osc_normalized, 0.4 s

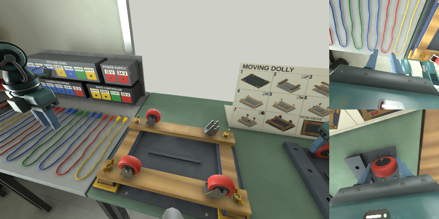R 460 -574 34, 0 0 -100, -18 -98 -1, 63. L 418 380 165, 0 0 -100, -25 -97 -1, 34. Base. Camera 117 4 459, 80 4 -60, 5 -100 0

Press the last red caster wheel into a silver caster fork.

[0.000, 0.000, 0.102, 0.000, 0.000, 0.000, 0.03, 0.000, 0.000, 0.000, 0.000, 0.000, 0.000, 0.38, 0.000, 0.000, 0.000]
